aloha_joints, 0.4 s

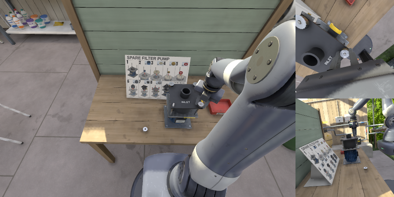R joints 15 17 107 0 56 18, 386 -89 255, -1 0 -100, -55 -84 0, 27. Torso joints 503. Base. Camera 13 156 799, 59 2 -81, 4 -100 0
[0.269, 0.303, 1.875, 0.003, 0.969, 0.307, 0.24, 0.503, 0.000, 0.000, 0.000]

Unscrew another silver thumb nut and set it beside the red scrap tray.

[0.273, 0.302, 1.877, 0.011, 0.965, -0.668, 0.00, 0.503, 0.000, 0.000, 0.000]
